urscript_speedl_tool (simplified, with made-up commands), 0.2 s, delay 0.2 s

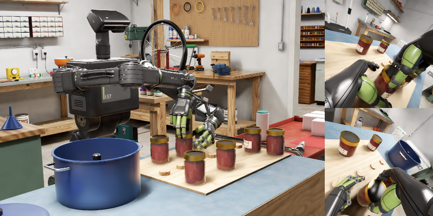R 79 396 1661, 0 100 0, -32 0 -95, 66, tips 15 5 125, 24 86 126, 6 87 126, -10 40 66, -21 39 60. L 105 440 1676, -82 43 -37, -41 -1 91, 96, tips 15 10 123, 24 -104 125, 6 -104 125, -10 -41 66, -21 -39 60. Base. Camera 1383, 0 17 98, 100 3 0

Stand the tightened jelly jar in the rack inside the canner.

right: speedl(in_tool([0.000, 0.000, -0.009, 0.00, 0.00, 0.00]), a=5)
right: rq_move(124)
right: set_thumb([0.006, 0.080, -0.012])
right: set_index([-0.001, -0.041, 0.000])
right: set_middle([0.000, -0.034, -0.007])
right: set_ring([0.000, 0.000, -0.008])
right: set_little([0.002, 0.000, -0.008])
left: speedl(in_tool([0.064, 0.001, -0.031, 0.11, -0.03, -0.03]), a=5)
left: rq_move(0)
left: set_thumb([0.000, 0.000, 0.000])
left: set_index([0.000, 0.000, 0.000])
left: set_middle([0.000, 0.000, 0.000])
left: set_ring([0.000, 0.000, 0.000])
left: set_little([0.000, 0.000, 0.000])
set_base([0.000, 0.000, 0.00])
